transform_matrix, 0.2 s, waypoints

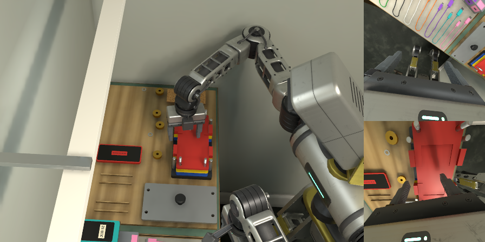R 305 -397 915, 0 0 -100, -99 15 0, 77. L 347 75 1076, 0 0 -100, 0 -100 0, 110. Base. Camera 655 486 2103, -23 -60 -76, -95 31 4
right matrix: -0.152 -0.988 -0.001 0.305 -0.988 0.152 0.001 -0.397 -0.001 0.001 -1.000 0.915; gripper: 0.077
left matrix: 1.000 -0.001 0.000 0.347 -0.001 -1.000 0.000 0.075 0.000 0.000 -1.000 1.076; gripper: 0.110
base: 0.000 0.000 0.000

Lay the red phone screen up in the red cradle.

right matrix: 0.005 -1.000 -0.004 0.329 -1.000 -0.005 -0.007 -0.402 0.007 0.004 -1.000 0.916
